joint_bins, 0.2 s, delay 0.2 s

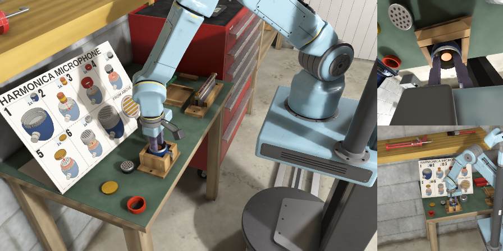R joints -43 47 -4 105 -2 34 26, 451 327 76, 0 0 -100, -1 -100 0, 24. Torso joints 512. Base. Camera 90 904 667, 32 -72 -61, -92 -40 -1

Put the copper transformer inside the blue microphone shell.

123 127 127 122 126 136 131 84 128 128 128 128
